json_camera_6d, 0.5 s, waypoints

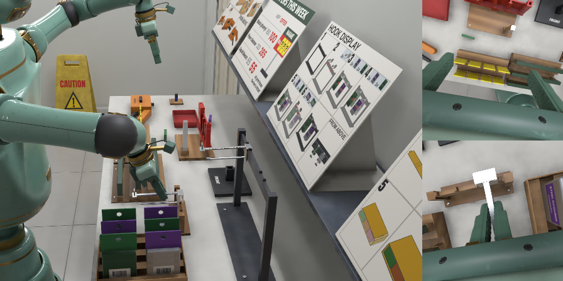R -133 147 1404, 39 80 46, 14 44 -89, 7. L -183 -290 1728, 21 87 45, 14 43 -89, 110. Base. Camera 856, 4 -90 -43
{"right": {"position": [-0.133, 0.147, 1.404], "rotation": [0.912, -0.406, -0.057, 0.140, 0.439, -0.888], "gripper": 0.007}, "left": {"position": [-0.183, -0.290, 1.728], "rotation": [0.967, -0.253, 0.026, 0.137, 0.433, -0.891], "gripper": 0.110}, "base": [0.000, 0.000, 0.000]}

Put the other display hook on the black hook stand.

{"right": {"position": [-0.113, 0.073, 1.343], "rotation": [0.915, -0.400, -0.051, 0.141, 0.435, -0.890], "gripper": 0.000}, "left": {"position": [-0.183, -0.290, 1.728], "rotation": [0.967, -0.253, 0.026, 0.137, 0.433, -0.891], "gripper": 0.110}, "base": [0.000, 0.000, 0.000]}
